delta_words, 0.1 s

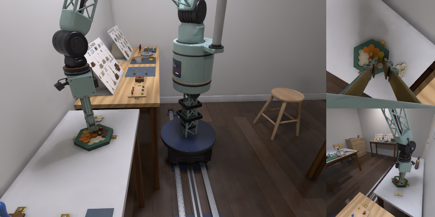R -316 472 659, 0 100 0, -49 0 87, 22. Base. Camera 1316, -1 51 86, 100 1 0

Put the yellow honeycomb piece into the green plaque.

R right 0 open 8 B500500500
